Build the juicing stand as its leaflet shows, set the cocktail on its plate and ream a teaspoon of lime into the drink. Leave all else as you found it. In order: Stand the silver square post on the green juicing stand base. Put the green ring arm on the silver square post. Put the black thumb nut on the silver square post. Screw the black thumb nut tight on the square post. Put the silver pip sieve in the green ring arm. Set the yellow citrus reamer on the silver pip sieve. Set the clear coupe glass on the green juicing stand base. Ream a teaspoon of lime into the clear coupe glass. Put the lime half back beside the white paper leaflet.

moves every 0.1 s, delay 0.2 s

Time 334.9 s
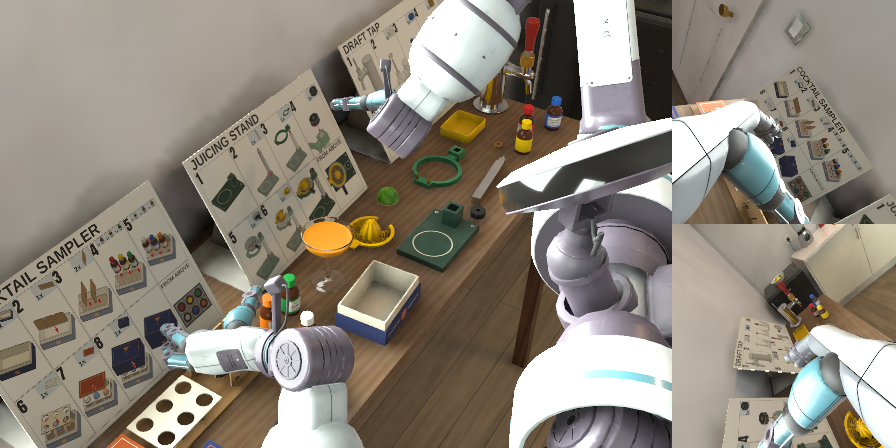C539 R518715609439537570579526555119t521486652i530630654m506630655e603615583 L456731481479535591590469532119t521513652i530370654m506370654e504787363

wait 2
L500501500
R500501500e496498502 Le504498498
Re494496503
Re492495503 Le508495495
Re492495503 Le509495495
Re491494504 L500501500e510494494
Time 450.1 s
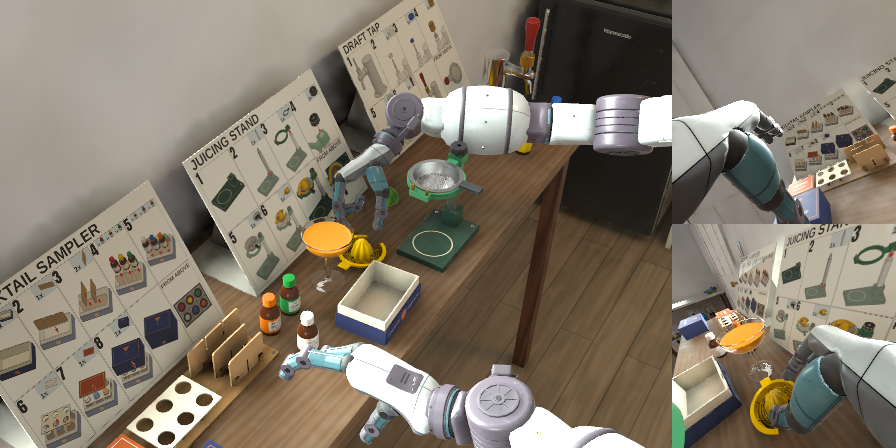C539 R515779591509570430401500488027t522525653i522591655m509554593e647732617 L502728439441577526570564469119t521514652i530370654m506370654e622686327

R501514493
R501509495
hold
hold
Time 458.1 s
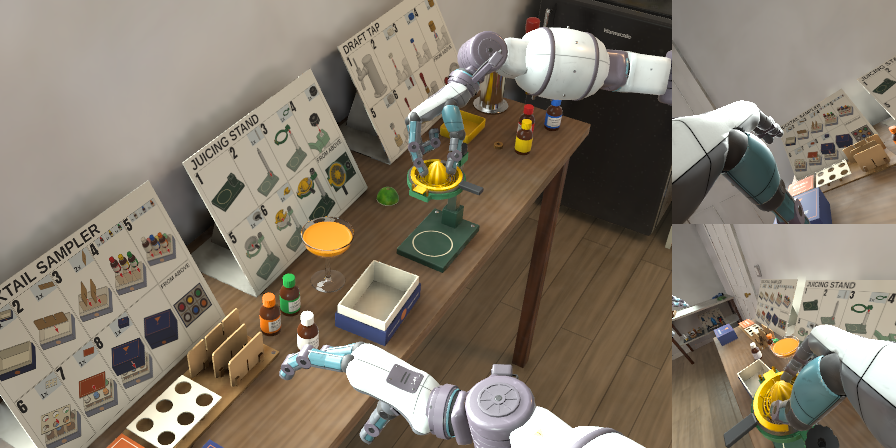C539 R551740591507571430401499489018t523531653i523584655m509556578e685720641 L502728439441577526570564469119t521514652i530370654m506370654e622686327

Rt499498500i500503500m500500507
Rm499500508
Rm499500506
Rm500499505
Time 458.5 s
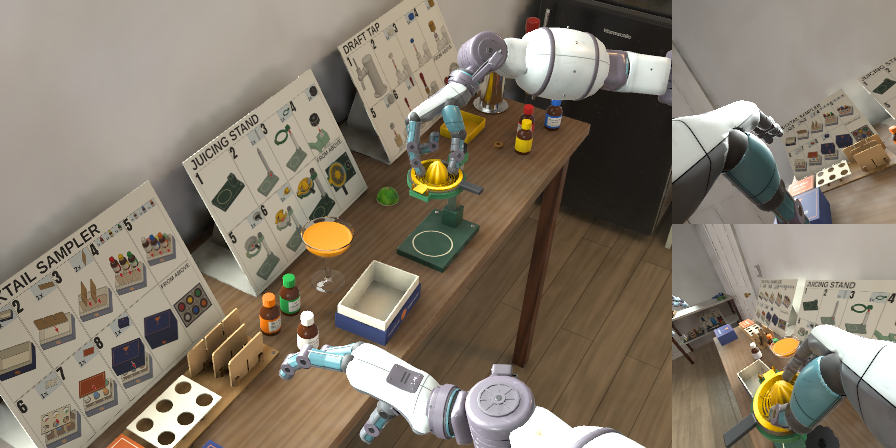C539 R551740591507571430401499489026t522526653i522589655m509555586e685720641 L502728439441577526570564469119t521514652i530370654m506370654e622686327

Rm500500502
Rm500500502
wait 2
Rm500500501
Li501500500
Li502500500m501500500
Li503500500m502500500
Lm503500500
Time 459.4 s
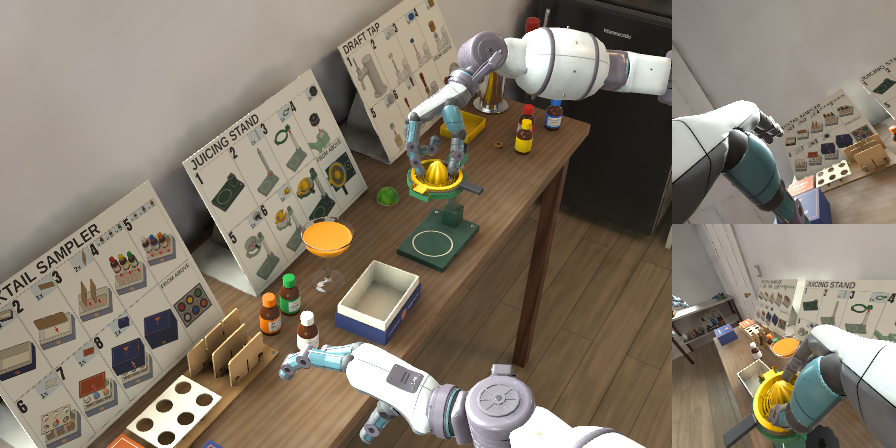C539 R551740591507571430401499489025t521526653i522590655m508554593e685720641 L502728439441577526570564469119t521514652i531371654m506370654e622686327

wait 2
Li501500500
hold
R500498501 L500499502501500499500
R500490505 L499497508503500498500
R500482509500501501500 L498497518505501496500
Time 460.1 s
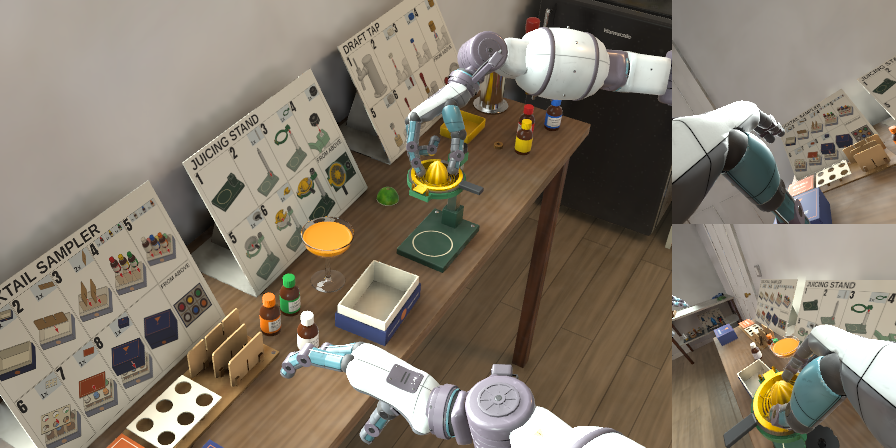C539 R551740591507571430401499489025t521526653i522590655m508554593e685720641 L502728439441577526570564469119t521514652i534371654m509370654e622687328

R501477512503506503500 L497502530509502492500
R502476513505511504500 L496507541512502490500
R505476514506515506500 L495510547514502489500
R506478515507517507500 L495512549514502488500
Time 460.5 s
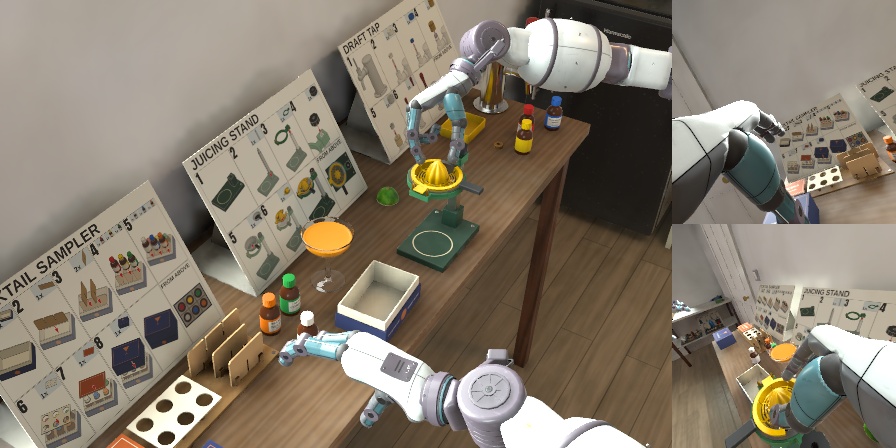C539 R551732595501573432400497495025t521526653i522590655m508555593e689715644 L501729449449578535575561474119t521514652i534371654m509370654e617696333

R508479516507517508500 L496514549514502488500
R508478517507517508500 L496515548515502488500e477532530
R508480517508517508500 L495517548515502488500
R508481517508517508500 L495517548515502488500
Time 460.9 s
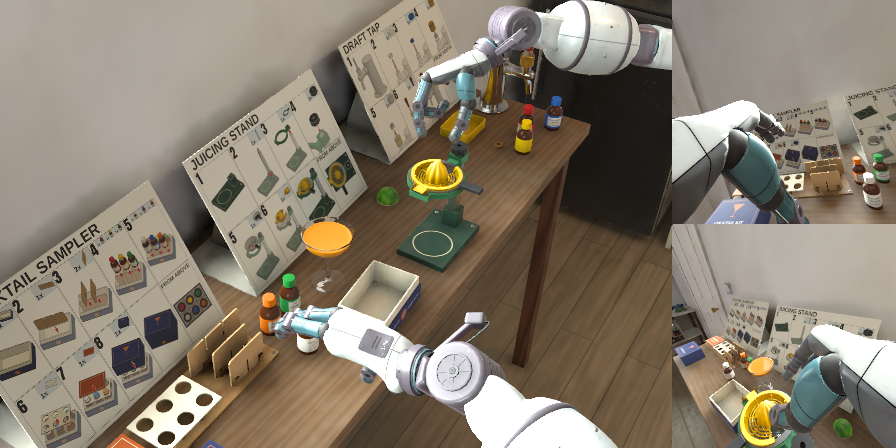C539 R552723602478578442403486518025t521526653i522590655m508555593e702706649 L500734470464577552584551483119t521514652i534371654m509370654e607712345

R509482517507517508500 L496518549515502488500
R509483518507517507500 L496517549515502488500
R509484518507517507500 L496518548514502488500
R509484518508517507500 L496519548514502488500e486524537
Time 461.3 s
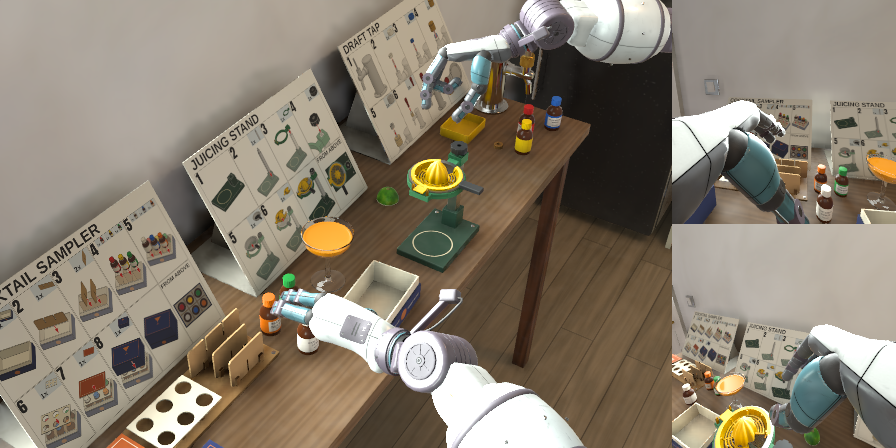C539 R555716609459580456410474536025t521526653i522590655m508555593e711701650 L499740489478570568591539489119t521514652i534371654m509370654e601722355

R509485517507516507500 L496519548515502488500e487524538
R507486515506514507500 L496518548515502488500e488524539
R505492512505511505500 L497522548514502488500e490524540
R503494508504508503500 L497519549514501488500e491521541
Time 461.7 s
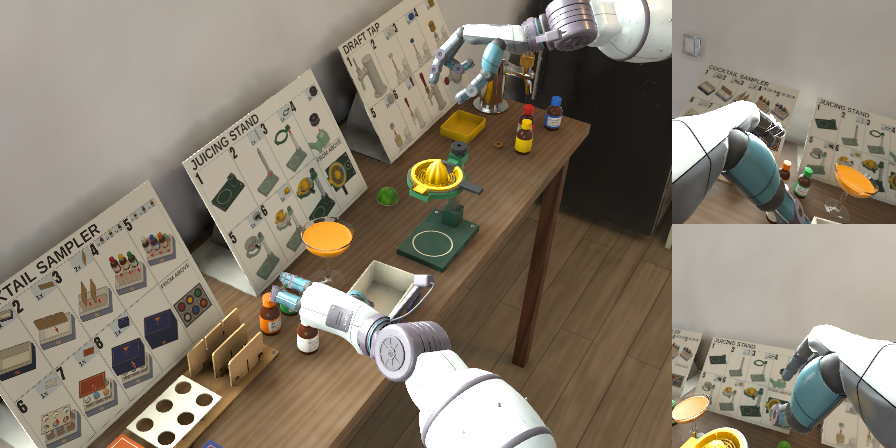C539 R558708617443579476425461553025t521526653i522590655m508555593e718698651 L497747510492557582597524493119t521514652i534371654m509370654e594732371

R502497504 L497517546514501489500e491518539
L499518541512501490500
L499514530509501492500
L499506520506500495500
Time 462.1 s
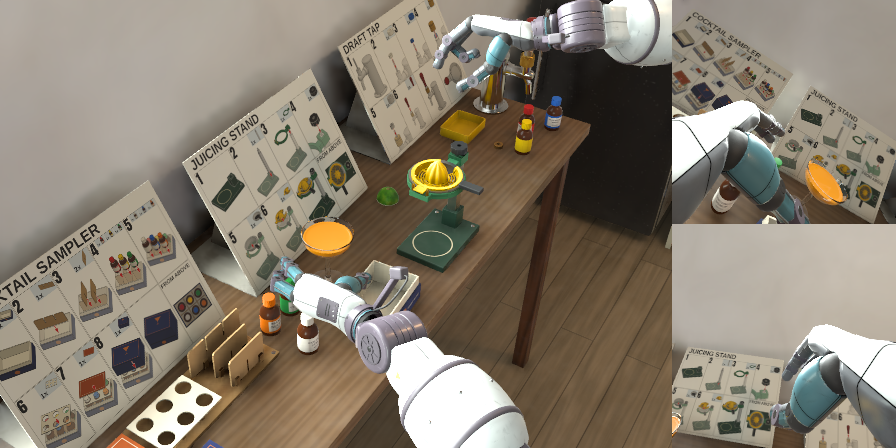C539 R559706621437577487433455559025t521526653i522590655m508555593e719699650 L497756533504537593600506493119t521514652i534371654m509370654e589742391

L500504508503500498500
hold
R500500500
L500500500
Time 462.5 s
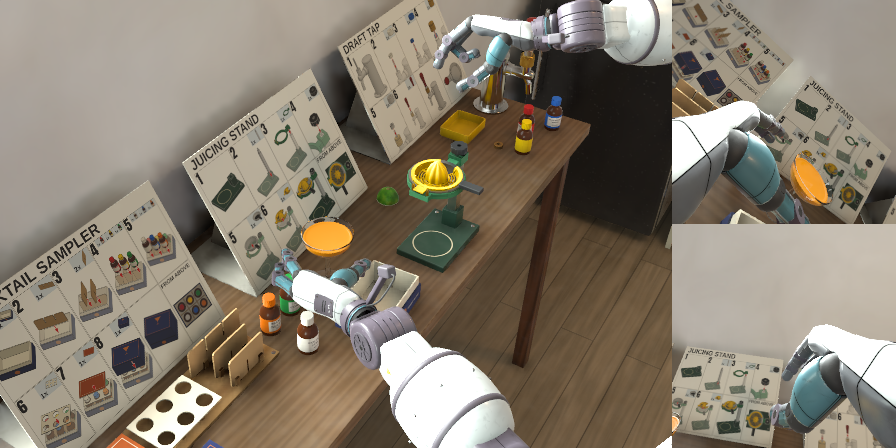C539 R559706621437577487433455559025t521526653i522590655m508555593e719699650 L497758541508529595600500492119t521514652i534371654m509370654e587743396

hold
hold
L500501506
L500503515
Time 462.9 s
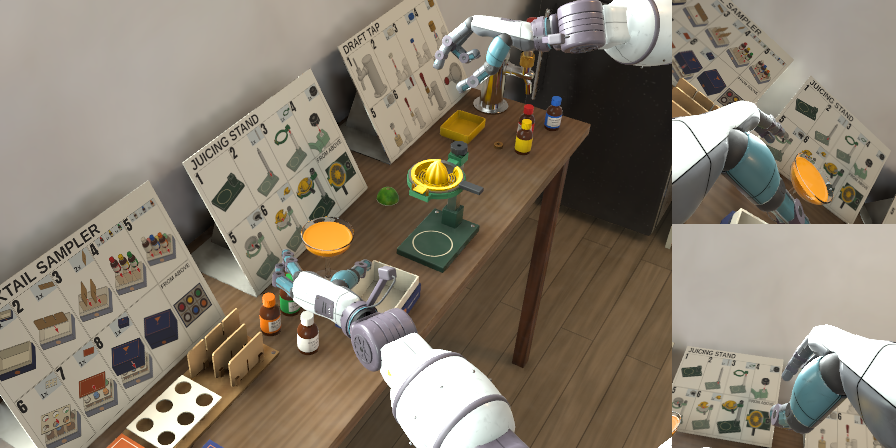C539 R559706621437577487433455559025t521526653i522590655m508555593e719699650 L497758541507529595600500492119t521514652i534371654m509370654e587743396

L500506524
L500508529500499500500
L502508531
L502508529
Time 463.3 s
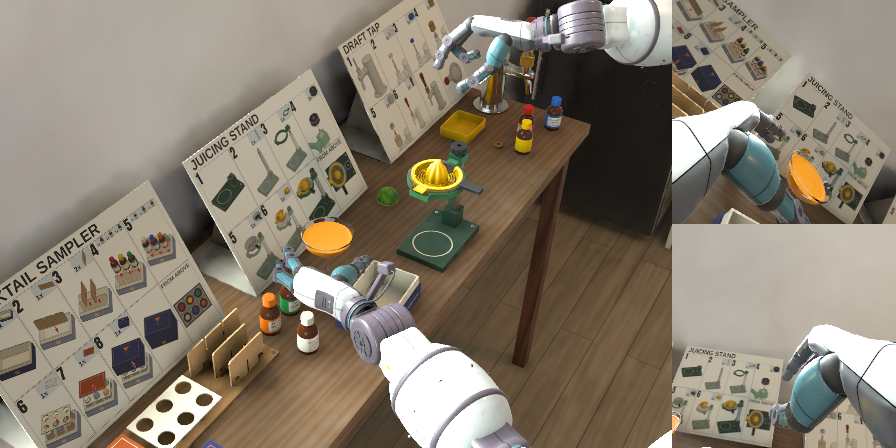C539 R559706621437577487433455559025t521526653i522590655m508555593e719699650 L497759546508529595600500492119t521514652i534371654m509370654e587745401

L501506525
L502507523
L502506519
L501505516
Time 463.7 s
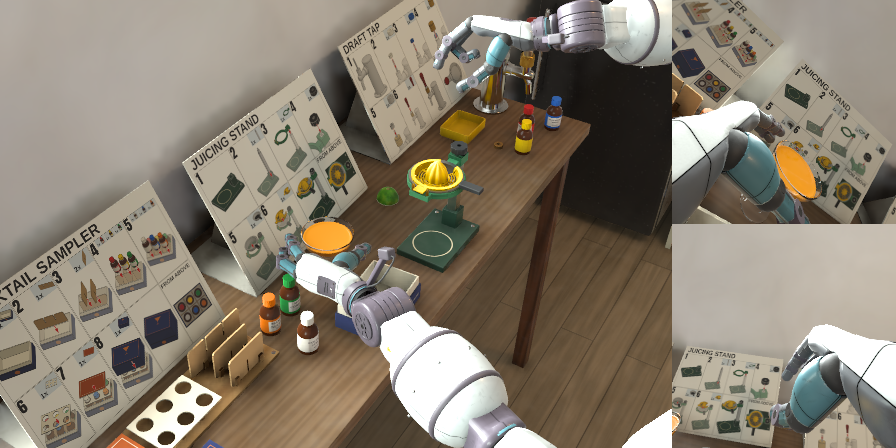C539 R559706621437577487433455559025t521526653i522590655m508555593e719699650 L498763559507529595600500493119t521514652i534371654m509370654e588751416

L500503510e499500509
Le499498503
hold
hold
